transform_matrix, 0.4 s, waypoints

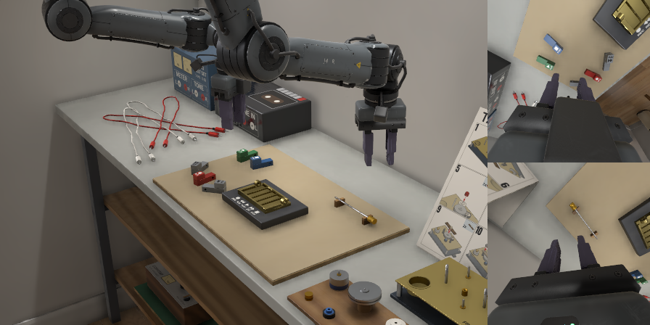R 484 -188 143, 0 0 -100, -87 49 0, 35. L 346 179 145, 0 0 -100, -91 -41 0, 38. Base. Camera -456 -1271 807, 45 79 -42, 86 -51 -5
right matrix: -0.493 -0.870 -0.001 0.484 -0.870 0.493 -0.005 -0.188 0.004 -0.002 -1.000 0.143; gripper: 0.035
left matrix: 0.405 -0.914 -0.001 0.346 -0.914 -0.405 0.005 0.179 -0.005 -0.001 -1.000 0.145; gripper: 0.038
base: 0.000 0.000 0.000

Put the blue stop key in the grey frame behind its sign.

right matrix: -0.085 -0.996 -0.002 0.447 -0.996 0.085 0.004 -0.223 -0.004 0.002 -1.000 0.072
left matrix: -0.053 -0.999 0.002 0.387 -0.999 0.053 0.001 0.168 -0.001 -0.002 -1.000 0.074
